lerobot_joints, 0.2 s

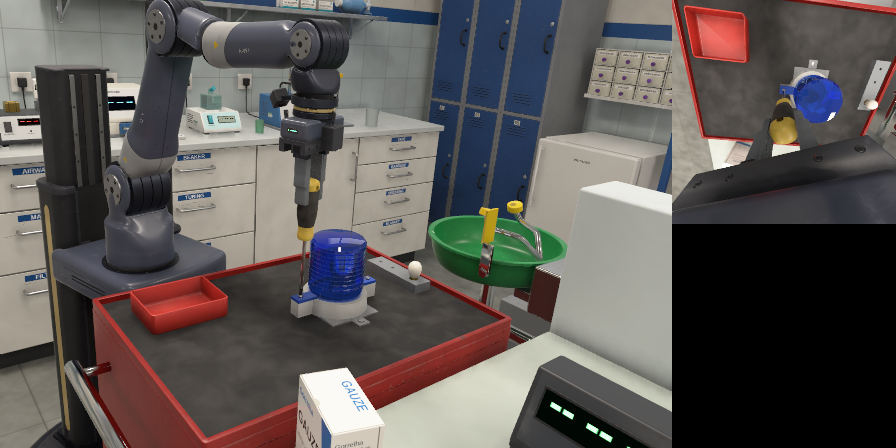R joints 5 31 55 0 95 168, 554 -41 1106, -1 0 -100, -12 99 0, 31. Torso joints 451. Camera 1087 -727 1358, -54 78 -33, 81 59 7
{"j1.pos": 4.8, "j2.pos": 30.8, "j3.pos": 54.9, "j4.pos": 0.1, "j5.pos": 95.0, "j6.pos": 168.4, "grip.pos": 28, "t1.pos": 450.9}

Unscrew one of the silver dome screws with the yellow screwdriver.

{"j1.pos": 4.7, "j2.pos": 30.8, "j3.pos": 55.1, "j4.pos": 0.1, "j5.pos": 94.8, "j6.pos": 150.5, "grip.pos": 20, "t1.pos": 450.7}
